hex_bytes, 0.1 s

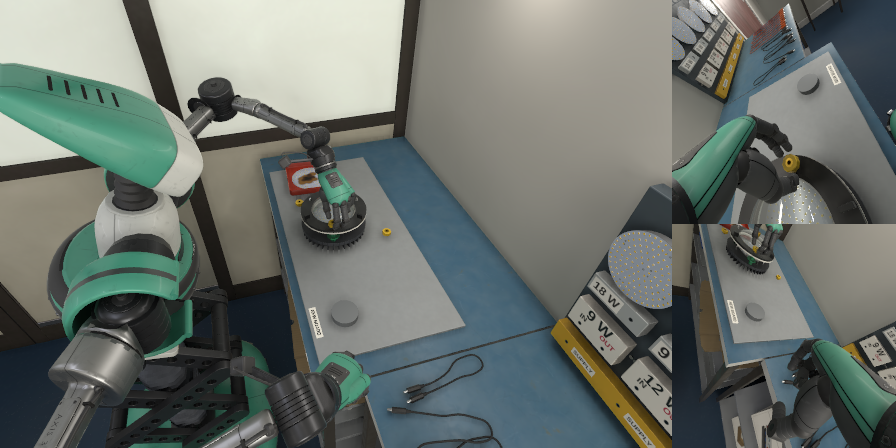R -13 650 291, 1 100 1, 50 -1 87, 30, tips 16 16 107, 16 78 107, 6 43 74, -10 40 66, -21 39 60. L -17 695 791, -1 100 1, -54 -1 84, 30, tips 15 -24 124, 24 -70 125, 6 -69 125, -10 -41 60, -22 -40 55. Base. Camera 1605, -1 67 74, 100 1 0

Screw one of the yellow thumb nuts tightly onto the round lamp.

800800800800800800B088008008008008008008008008008008008008008008008028027FB7F580C60FADF80080080080080080080080080080080080080080080D800800800
